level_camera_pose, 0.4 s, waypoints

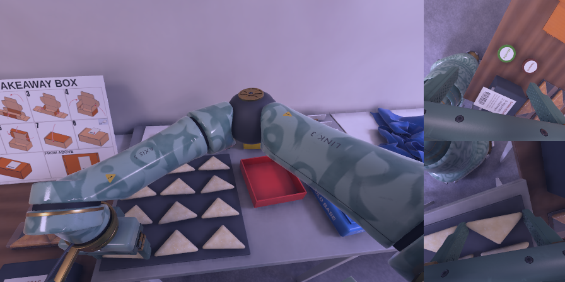R -183 439 109, 0 100 -1, -100 0 0, 88. L -463 316 -68, 1 100 -1, -35 1 94, 110. Base. Head -21 46. Camera 471, 0 71 70, 100 0 0
R454610277500600499400500500088 L384579233501600499465501594110 B500500500 E500500

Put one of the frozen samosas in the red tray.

R467602286500600499410501544084 E501500
